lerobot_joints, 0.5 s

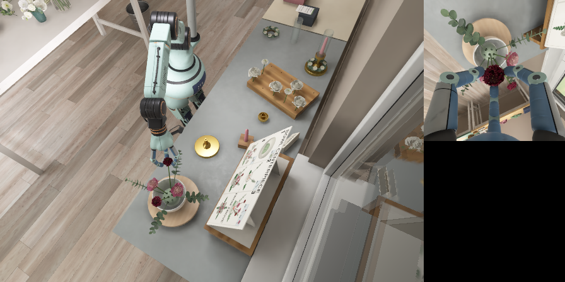R joints 64 36 71 9 49 -16, 319 -612 289, 20 -32 -93, 59 -72 38, 38, tips 0 -29 146, 25 14 146, -21 12 145. Torso joints 303. Base. Camera 760 -884 1236, -30 40 -87, 87 49 -7
{"j1.pos": 63.7, "j2.pos": 36.0, "j3.pos": 70.6, "j4.pos": 9.4, "j5.pos": 48.9, "j6.pos": -16.3, "grip.pos": 27, "thumb_x.pos": 0.0, "thumb_y.pos": -28.7, "thumb_z.pos": 146.1, "index_x.pos": 25.1, "index_y.pos": 14.3, "index_z.pos": 146.2, "middle_x.pos": -21.2, "middle_y.pos": 11.5, "middle_z.pos": 145.1, "t1.pos": 303.4, "forward.pos": 0.0, "left.pos": 0.0, "turn_left.pos": 0.0}

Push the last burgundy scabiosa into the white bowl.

{"j1.pos": 64.0, "j2.pos": 37.8, "j3.pos": 70.7, "j4.pos": 9.8, "j5.pos": 47.2, "j6.pos": -17.1, "grip.pos": 17, "thumb_x.pos": 0.0, "thumb_y.pos": -19.2, "thumb_z.pos": 143.1, "index_x.pos": 16.1, "index_y.pos": 3.3, "index_z.pos": 142.1, "middle_x.pos": -17.6, "middle_y.pos": 7.8, "middle_z.pos": 143.5, "t1.pos": 303.4, "forward.pos": 0.0, "left.pos": 0.0, "turn_left.pos": 0.0}
